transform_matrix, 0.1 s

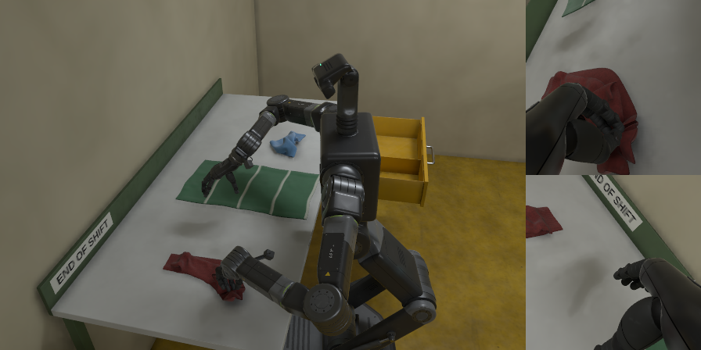R 446 -112 932, 9 3 -100, 95 30 9, 96, tips 15 -12 123, 21 106 124, 4 106 125, -12 106 122, -28 104 102. L 334 266 840, -3 4 -100, -47 88 5, 0, tips 15 -48 120, 22 -55 125, 5 -52 123, -13 -52 122, -28 -54 109. Base. Camera 101 1240 1932, 11 -82 -56, -99 -10 -5
right matrix: -0.301 0.950 0.087 0.446 0.954 0.300 0.029 -0.112 0.001 0.092 -0.996 0.932; gripper: 0.096; thumb: 0.015 -0.012 0.123; index: 0.021 0.106 0.124; middle: 0.004 0.106 0.125; ring: -0.012 0.106 0.122; little: -0.028 0.104 0.102
left matrix: -0.882 -0.470 -0.032 0.334 -0.471 0.881 0.045 0.266 0.007 0.055 -0.998 0.840; gripper: 0.000; thumb: 0.015 -0.048 0.120; index: 0.022 -0.055 0.125; middle: 0.005 -0.052 0.123; ring: -0.013 -0.052 0.122; little: -0.028 -0.054 0.109
base: 0.000 0.000 0.000

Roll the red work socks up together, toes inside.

right matrix: -0.301 0.950 0.086 0.446 0.954 0.300 0.031 -0.112 0.003 0.091 -0.996 0.932; index: 0.021 0.106 0.125; middle: 0.004 0.107 0.125
left matrix: -0.878 -0.469 -0.100 0.348 -0.480 0.860 0.175 0.240 0.004 0.202 -0.979 0.855; thumb: 0.017 -0.057 0.117; index: 0.021 -0.046 0.121; middle: 0.005 -0.050 0.123; ring: -0.013 -0.050 0.122; little: -0.028 -0.053 0.109
